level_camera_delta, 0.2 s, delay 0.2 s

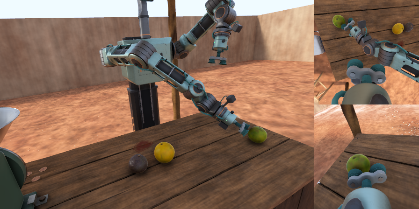R 328 345 583, 72 51 -46, -54 0 -84, 0. L 246 91 714, -20 96 -21, -98 -20 -1, 40. Camera 397, -3 33 94, 100 8 0

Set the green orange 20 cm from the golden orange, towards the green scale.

R513509491499500500500 L499500500
